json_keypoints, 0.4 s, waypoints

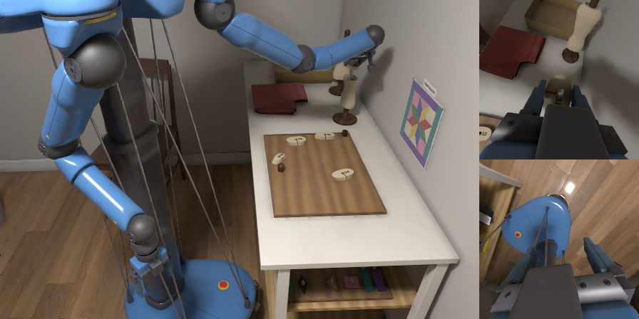R 92 -216 732, 0 0 -100, -27 -96 0, 94. L 325 866 1079, -41 58 -70, 82 58 1, 51. Base. Camera 686 -695 1683, -42 70 -58, 87 50 -3
{"right": {"points": [91.8, -216.2, 852.0, 107.0, -161.2, 732.0, 76.5, -271.0, 731.9]}, "left": {"points": [373.6, 796.1, 1164.0, 353.8, 886.4, 1079.6, 295.7, 845.3, 1079.3]}, "base": [0.0, 0.0, 0.000]}

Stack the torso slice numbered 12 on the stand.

{"right": {"points": [92.0, -216.1, 852.0, 107.2, -161.1, 732.1, 76.6, -270.9, 732.0]}, "left": {"points": [373.5, 796.3, 1119.8, 353.2, 886.2, 1035.5, 296.5, 846.1, 1035.1]}, "base": [0.1, -0.1, 0.000]}
